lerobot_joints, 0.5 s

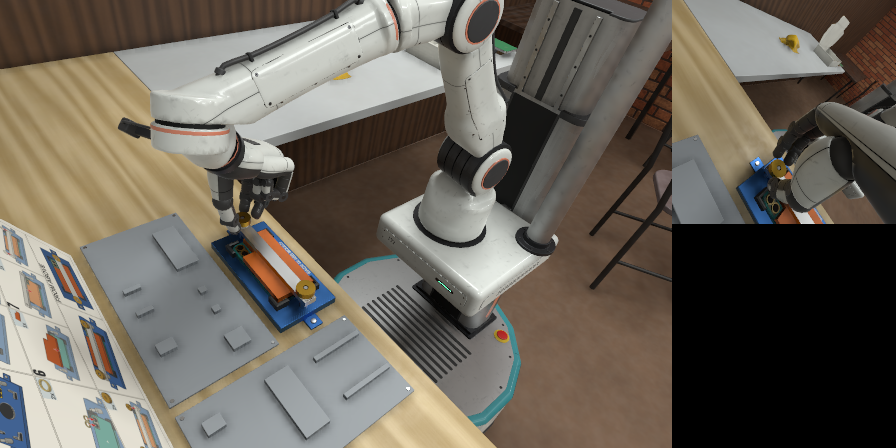R joints 6 24 85 -67 131 101, 524 -135 68, -2 0 -100, -89 -45 1, 30, tips 21 38 176, 34 90 178, 9 89 178, -15 61 79, -31 59 72. Torso joints 323. Base. Camera 837 396 616, -53 -52 -67, -77 63 12
{"j1.pos": 5.7, "j2.pos": 23.6, "j3.pos": 85.0, "j4.pos": -66.8, "j5.pos": 130.7, "j6.pos": 100.6, "grip.pos": 22, "thumb_x.pos": 20.8, "thumb_y.pos": 38.0, "thumb_z.pos": 176.3, "index_x.pos": 34.3, "index_y.pos": 89.8, "index_z.pos": 177.9, "middle_x.pos": 8.6, "middle_y.pos": 89.2, "middle_z.pos": 177.8, "ring_x.pos": -14.7, "ring_y.pos": 61.4, "ring_z.pos": 79.2, "little_x.pos": -31.3, "little_y.pos": 59.3, "little_z.pos": 72.3, "t1.pos": 323.4, "forward.pos": 0.0, "left.pos": 0.0, "turn_left.pos": 0.0}

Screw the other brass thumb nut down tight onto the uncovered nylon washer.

{"j1.pos": -0.2, "j2.pos": 3.0, "j3.pos": 112.0, "j4.pos": -64.8, "j5.pos": 84.4, "j6.pos": 82.0, "grip.pos": 23, "thumb_x.pos": 21.7, "thumb_y.pos": 40.4, "thumb_z.pos": 176.1, "index_x.pos": 34.3, "index_y.pos": 92.8, "index_z.pos": 177.9, "middle_x.pos": 8.6, "middle_y.pos": 92.2, "middle_z.pos": 177.8, "ring_x.pos": -13.5, "ring_y.pos": 59.5, "ring_z.pos": 89.6, "little_x.pos": -31.2, "little_y.pos": 56.5, "little_z.pos": 81.2, "t1.pos": 323.3, "forward.pos": -0.2, "left.pos": -0.1, "turn_left.pos": 0.0}
